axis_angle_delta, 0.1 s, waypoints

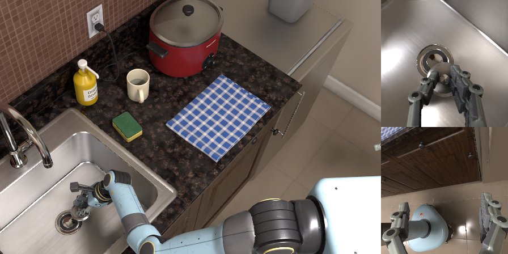R 482 -326 962, 27 69 -67, 67 -64 -39, 104. L 347 708 805, 3 57 -82, 100 -6 -1, 21. Camera -331 534 2266, 56 -13 -82, -9 -99 9

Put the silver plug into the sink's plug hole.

right position: 0.0 0.0 0.0
left position: -0.8 1.7 -0.5; gripper: 0.0
